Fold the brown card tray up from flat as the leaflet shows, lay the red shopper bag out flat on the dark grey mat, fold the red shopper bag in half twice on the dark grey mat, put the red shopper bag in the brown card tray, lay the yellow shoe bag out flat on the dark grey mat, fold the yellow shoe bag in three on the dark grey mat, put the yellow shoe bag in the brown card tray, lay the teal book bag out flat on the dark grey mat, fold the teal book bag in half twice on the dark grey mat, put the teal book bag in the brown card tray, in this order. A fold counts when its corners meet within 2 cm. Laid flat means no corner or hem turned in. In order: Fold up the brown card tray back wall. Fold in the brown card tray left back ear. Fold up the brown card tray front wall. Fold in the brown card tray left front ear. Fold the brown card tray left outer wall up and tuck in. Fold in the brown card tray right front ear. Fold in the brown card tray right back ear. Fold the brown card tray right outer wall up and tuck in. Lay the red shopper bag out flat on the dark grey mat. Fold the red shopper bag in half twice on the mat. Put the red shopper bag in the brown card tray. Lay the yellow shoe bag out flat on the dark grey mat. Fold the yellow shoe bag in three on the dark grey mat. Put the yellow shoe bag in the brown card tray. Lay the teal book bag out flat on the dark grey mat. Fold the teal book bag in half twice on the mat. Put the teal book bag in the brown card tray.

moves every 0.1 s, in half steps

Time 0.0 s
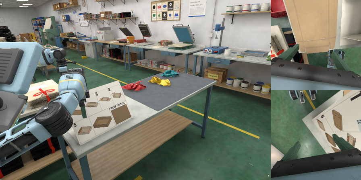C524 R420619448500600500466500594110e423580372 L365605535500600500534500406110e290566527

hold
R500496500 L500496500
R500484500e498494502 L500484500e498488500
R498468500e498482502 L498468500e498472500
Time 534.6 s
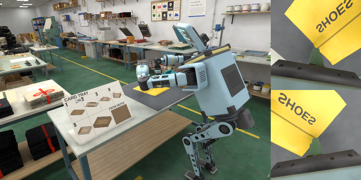C524 R552658662500600500489500599000e629602663 L513656621501600500599499486000e512617546

L500500500
hold
R497500505501500504511 L495500505500498500511
R473502528498502521500 L473500528506494501500
R449502551496504542517 L450502553515492501516e507490525
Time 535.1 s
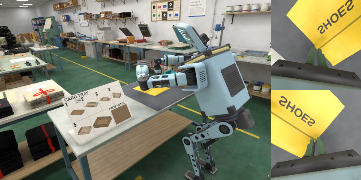C524 R550658663497600500489500599011e630603664 L512656622501600500599499487011e512616547

R438502566496506550500 L440502564516490501500e511488532
R436500566496506552511 L438500564516490501511e514490540
R436498566497506554500 L436500564518488500500e518490545
R436496566497504554511 L436500564518488500511
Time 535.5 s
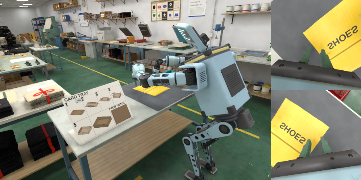C524 R536658678457590498494500600033e636609668 L497657638501599514600500496033e515614556

R440494566496504552500 L438500564518490500500
R446496562498504547500 L443502561516490501500
R464496544499504533500 L461500541513494501500
R485500517
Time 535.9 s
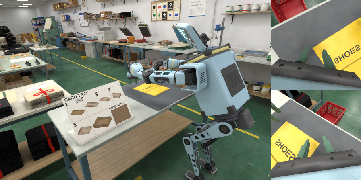C524 R525657690431572497497500600044e636616667 L487657650501597525600499502044e522611567

hold
R500500498500500502500 L498500500
hold
L500500502
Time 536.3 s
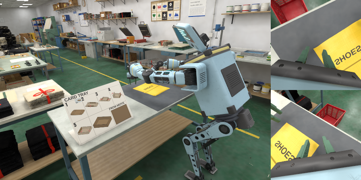C524 R525657691429571498497500600044e637616667 L486657650500597526600499502044e522611568

R498500500500500500503
R501520496498500492500 L500522500500500498500
R502546491497500484500 L500548502499500496500
R503554493497500486500 L500556502499498496500
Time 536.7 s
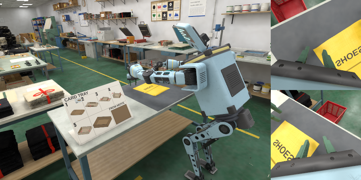C524 R525660690432573497497501600047e634617665 L486660650501597525600499502044e523613569

R502544498 L500544502
R502530500500500498500 L500530500
R500522500 L500522500
R498512500 L500512500
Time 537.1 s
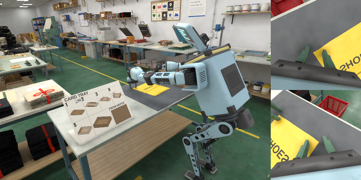C524 R525669689436576496497503600047e631619662 L486669650502597526600497503044e524615570

R500508500
L500510500500502500503
L500510500500502500503
hold
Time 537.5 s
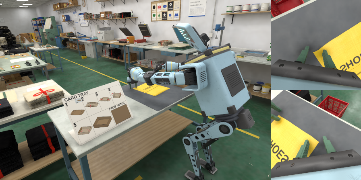C524 R525669689435576496497502600047e631619662 L486669650502596526600497503046e524616569

hold
hold
R498508500498500498500
hold
hold
